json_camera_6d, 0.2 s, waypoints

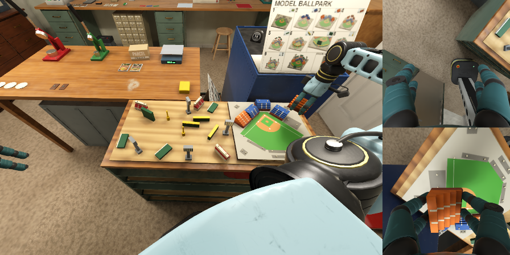R 471 -93 615, -2 61 79, -74 53 -42, 51, tips 18 -32 131, 19 35 131, -19 35 131, -19 -32 131. L -480 111 333, 0 61 80, 85 -42 32, 112, tips 19 66 131, 19 -66 131, -19 -66 131, -19 66 131. Base. Head -32 53. Camera 580, 0 -61 -80
{"right": {"position": [0.471, -0.093, 0.615], "rotation": [0.677, 0.589, -0.441, -0.736, 0.530, -0.422], "gripper": 0.051, "thumb": [0.018, -0.032, 0.131], "index": [0.019, 0.035, 0.131], "middle": [-0.019, 0.035, 0.131], "ring": [-0.019, -0.032, 0.131]}, "left": {"position": [-0.480, 0.111, 0.333], "rotation": [-0.531, -0.674, 0.515, 0.848, -0.423, 0.321], "gripper": 0.112, "thumb": [0.019, 0.066, 0.131], "index": [0.019, -0.066, 0.131], "middle": [-0.019, -0.066, 0.131], "ring": [-0.019, 0.066, 0.131]}, "base": [0.000, 0.000, 0.000], "head": [-0.560, 0.918]}

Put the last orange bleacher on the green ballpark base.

{"right": {"position": [0.510, -0.064, 0.656], "rotation": [0.691, 0.571, -0.443, -0.723, 0.548, -0.421], "gripper": 0.036, "thumb": [0.018, -0.022, 0.129], "index": [0.019, 0.017, 0.128], "middle": [-0.019, 0.018, 0.128], "ring": [-0.019, -0.016, 0.128]}, "left": {"position": [-0.480, 0.110, 0.333], "rotation": [-0.531, -0.674, 0.514, 0.848, -0.423, 0.321], "gripper": 0.112, "thumb": [0.019, 0.066, 0.131], "index": [0.019, -0.066, 0.131], "middle": [-0.019, -0.066, 0.131], "ring": [-0.019, 0.066, 0.131]}, "base": [0.000, 0.000, 0.000], "head": [-0.558, 0.919]}
